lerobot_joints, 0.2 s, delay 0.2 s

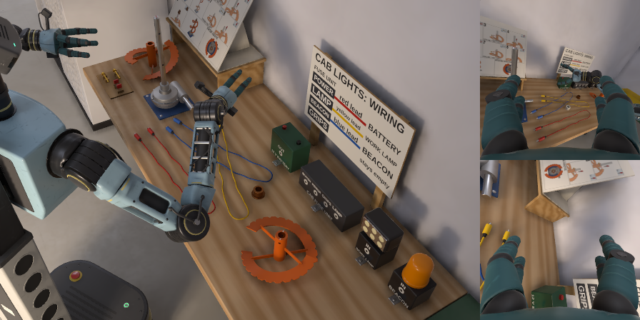R joints 16 45 -6 115 39 -52 42, 611 -288 209, 90 21 -38, 43 -39 81, 112, tips 19 -66 131, 19 66 131, -19 66 131, -19 -66 131. L joints 18 50 -2 140 -97 45 -77, 436 88 361, 54 -84 -7, -79 -53 31, 112, tips 19 66 131, 19 -66 131, -19 -66 131, -19 66 131. Torso joints 617. Base. Camera -453 -914 1180, 61 34 -72, 50 -87 1
{"right_j1.pos": 15.7, "right_j2.pos": 44.9, "right_j3.pos": -5.7, "right_j4.pos": 115.4, "right_j5.pos": 39.3, "right_j6.pos": -51.9, "right_j7.pos": 41.9, "right_grip.pos": 100, "right_thumb_x.pos": 18.6, "right_thumb_y.pos": -66.0, "right_thumb_z.pos": 131.1, "right_index_x.pos": 18.6, "right_index_y.pos": 66.0, "right_index_z.pos": 131.1, "right_middle_x.pos": -18.6, "right_middle_y.pos": 66.1, "right_middle_z.pos": 131.1, "right_ring_x.pos": -18.6, "right_ring_y.pos": -66.0, "right_ring_z.pos": 131.1, "left_j1.pos": 17.8, "left_j2.pos": 49.6, "left_j3.pos": -2.0, "left_j4.pos": 140.5, "left_j5.pos": -96.7, "left_j6.pos": 45.1, "left_j7.pos": -77.0, "left_grip.pos": 100, "left_thumb_x.pos": 18.6, "left_thumb_y.pos": 66.1, "left_thumb_z.pos": 131.0, "left_index_x.pos": 18.6, "left_index_y.pos": -66.2, "left_index_z.pos": 131.0, "left_middle_x.pos": -18.6, "left_middle_y.pos": -66.2, "left_middle_z.pos": 131.0, "left_ring_x.pos": -18.6, "left_ring_y.pos": 66.2, "left_ring_z.pos": 131.0, "t1.pos": 616.6, "forward.pos": 0.0, "left.pos": 0.0, "turn_left.pos": 0.0}

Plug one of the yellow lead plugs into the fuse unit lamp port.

{"right_j1.pos": 23.9, "right_j2.pos": 38.3, "right_j3.pos": -7.7, "right_j4.pos": 104.1, "right_j5.pos": 63.0, "right_j6.pos": -74.0, "right_j7.pos": 64.6, "right_grip.pos": 100, "right_thumb_x.pos": 18.6, "right_thumb_y.pos": -65.8, "right_thumb_z.pos": 131.2, "right_index_x.pos": 18.6, "right_index_y.pos": 65.7, "right_index_z.pos": 131.2, "right_middle_x.pos": -18.6, "right_middle_y.pos": 65.7, "right_middle_z.pos": 131.2, "right_ring_x.pos": -18.6, "right_ring_y.pos": -65.7, "right_ring_z.pos": 131.2, "left_j1.pos": 17.8, "left_j2.pos": 49.6, "left_j3.pos": -2.0, "left_j4.pos": 140.5, "left_j5.pos": -96.6, "left_j6.pos": 45.1, "left_j7.pos": -77.0, "left_grip.pos": 100, "left_thumb_x.pos": 18.6, "left_thumb_y.pos": 66.1, "left_thumb_z.pos": 131.0, "left_index_x.pos": 18.6, "left_index_y.pos": -66.2, "left_index_z.pos": 131.0, "left_middle_x.pos": -18.6, "left_middle_y.pos": -66.2, "left_middle_z.pos": 131.0, "left_ring_x.pos": -18.6, "left_ring_y.pos": 66.2, "left_ring_z.pos": 131.0, "t1.pos": 616.2, "forward.pos": 0.0, "left.pos": 0.0, "turn_left.pos": 0.0}
